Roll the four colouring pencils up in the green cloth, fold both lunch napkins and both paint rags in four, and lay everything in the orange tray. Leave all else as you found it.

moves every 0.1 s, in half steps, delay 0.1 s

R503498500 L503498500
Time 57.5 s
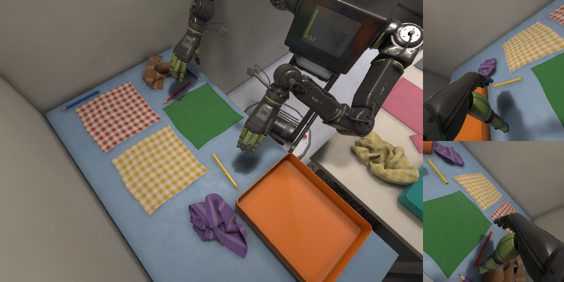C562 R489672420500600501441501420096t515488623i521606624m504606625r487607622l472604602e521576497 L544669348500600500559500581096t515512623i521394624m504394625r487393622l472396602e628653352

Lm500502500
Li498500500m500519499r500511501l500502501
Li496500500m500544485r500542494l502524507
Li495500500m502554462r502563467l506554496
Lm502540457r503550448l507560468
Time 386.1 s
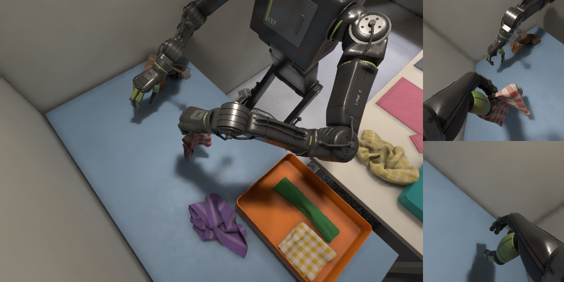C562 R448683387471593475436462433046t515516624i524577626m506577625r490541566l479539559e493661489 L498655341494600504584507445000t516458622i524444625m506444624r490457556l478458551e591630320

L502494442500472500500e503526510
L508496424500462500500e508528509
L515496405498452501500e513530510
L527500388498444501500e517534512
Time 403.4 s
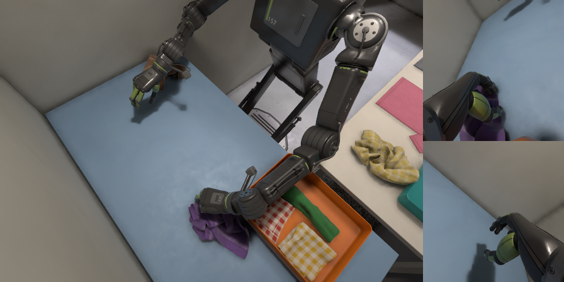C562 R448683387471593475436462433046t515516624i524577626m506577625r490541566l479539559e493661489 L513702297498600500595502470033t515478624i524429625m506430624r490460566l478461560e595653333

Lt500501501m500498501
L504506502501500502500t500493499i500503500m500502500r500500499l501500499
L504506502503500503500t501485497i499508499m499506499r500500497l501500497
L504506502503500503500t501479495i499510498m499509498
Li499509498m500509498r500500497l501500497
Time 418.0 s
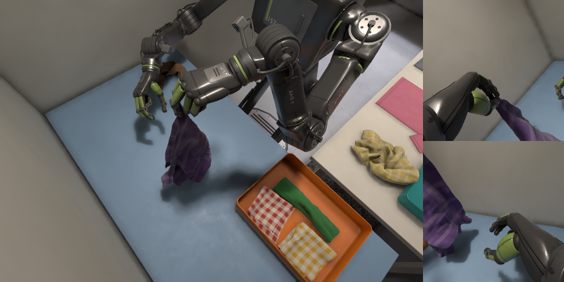C562 R465666364542570442431483430040t515520624i524574625m506574626r490540566l479539560e488658478 L494604325460591486586542528000t517458622i523444624m506446624r490457556l478458551e574634331

L509498498500526497500
L509496498500524500500
L510496497500524500500
L512498498499526498500
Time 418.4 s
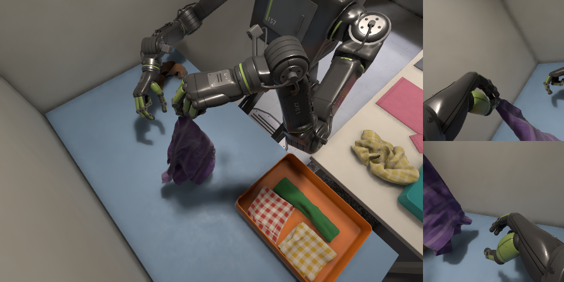C562 R465666364542570442431483430040t515520624i524574625m506574626r490540566l479539560e488658478 L495604325460591494591541511000t516458622i523444624m506446624r490457556l478458551e576633329

L512496498499526498500
L509498498502524499500
L509498498502524499500
L509498498499524498500
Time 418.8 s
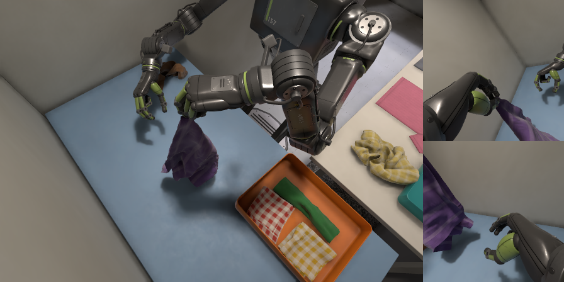C562 R466666364542570442431483430040t515520624i524574625m506574626r490540566l479539560e488658478 L497604324460592502592540493000t516458622i523444624m506446624r490457556l478458551e577632327

L509498498499526498500
L510498497500526500500
L510496497500524500500
L510496500499524498500
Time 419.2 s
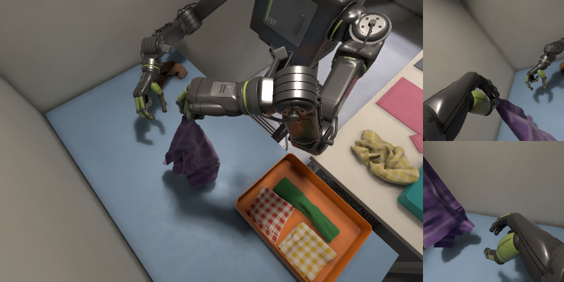C562 R466666364542570442431483430040t515520624i524574625m506574626r490540566l479539560e488658478 L499604324462592509589539475000t516458622i523444624m506446624r490457556l478458551e577630326

L508498501499524498500
L507498499500526497500
L509498498500526497500
L509498498499524498500
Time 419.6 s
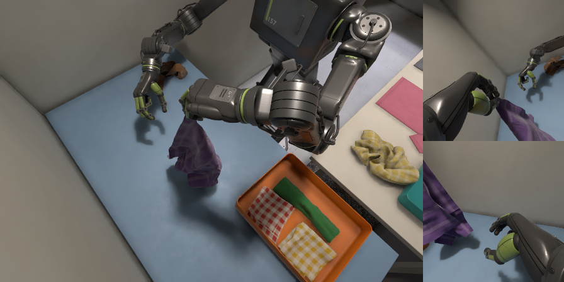C562 R466666364542570442431483430040t515520624i524574625m506574626r490540566l479539560e488658478 L500604323466593515583537458000t516458622i523444624m506446624r490457556l478458551e576626325

L509496498500524500500
L510496500500524500500e500472490
L510498500499524498500e503468487
L509498498499526498500e496466493
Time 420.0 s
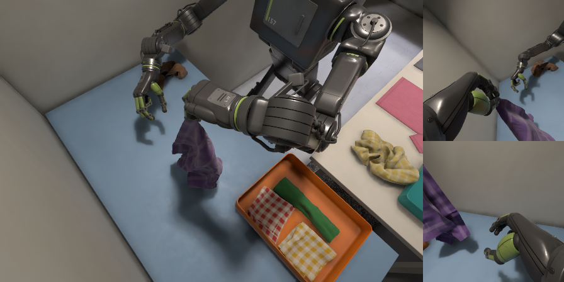C562 R466666364542570442431483430040t515520624i524574625m506574626r490540566l479539560e488658478 L502603323470593521574537443000t516458622i523444624m506446624r490457556l478458551e575621324

L507498499499526498500e498464494
L507498499500524497500e498462494
L509498498502524499500e499460493
L509498498500524500500e497462497
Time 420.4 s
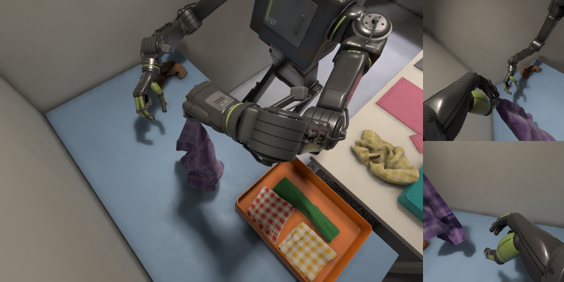C562 R465666364542570442431483430040t515520624i524574625m506574626r490540566l479539560e488658478 L503604323476594526562535430000t516458622i523444624m506446624r490457556l478458551e575614323

L507496499499520498500e493466504
L507498502499514498500
hold
hold
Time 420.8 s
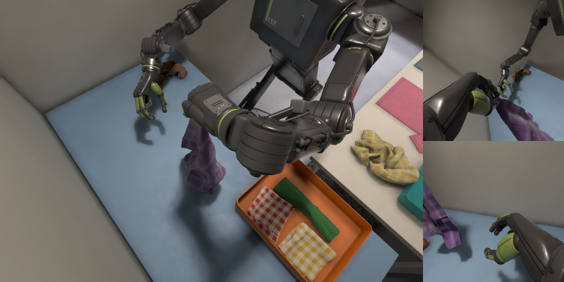C562 R466666364542570442431483430040t515520624i524574625m506574626r490540566l479539560e488659478 L505604322481594529551535421000t516458622i523444624m506446624r490457556l478458551e574607322

L501496502500500500500
hold
hold
hold
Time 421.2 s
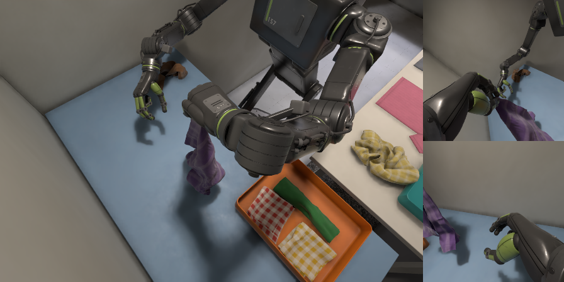C562 R466666364542570442431483430040t515520624i524574625m506574626r490540566l479539560e488659478 L505603322482594529551535421000t516458622i523444624m506446624r490457556l478458551e574607323

hold
hold
hold
hold
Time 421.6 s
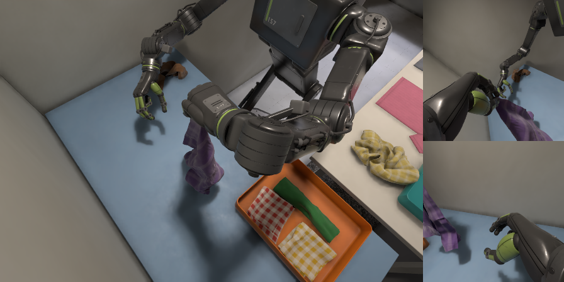C562 R466666364542570442431483430040t515520624i524574625m506574626r490540566l479539560e488659478 L505603322482594529551535421000t516458622i523444624m506446624r490457556l478458551e574607323

hold
hold
hold
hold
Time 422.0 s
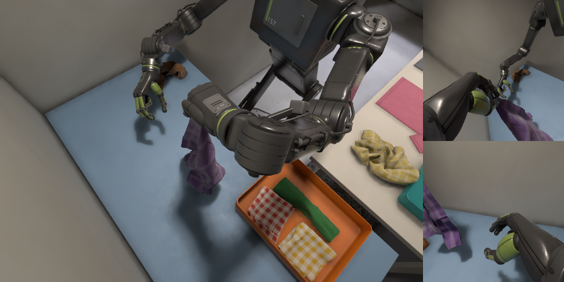C562 R466666364542570442431483430040t515520624i524574625m506574626r490540566l479539560e488659478 L505603322482594529551535421000t516458622i523444624m506446624r490457556l478458551e574607323

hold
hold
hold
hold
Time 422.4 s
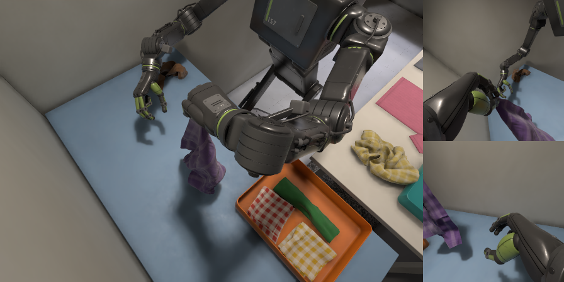C562 R466666364542570442431483430040t515520624i524574625m506574626r490540566l479539560e488659478 L505603322482594529551535421000t516458622i523444624m506446624r490457556l478458551e574607323

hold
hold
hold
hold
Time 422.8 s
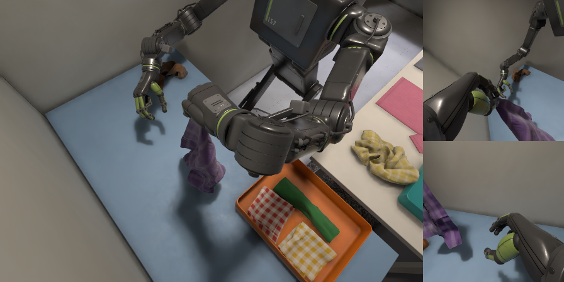C562 R466666364542570442431483430040t515520624i524574625m506574626r490540566l479539560e488659478 L505603322482594529551535421000t516458622i523444624m506446624r490457556l478458551e574607323

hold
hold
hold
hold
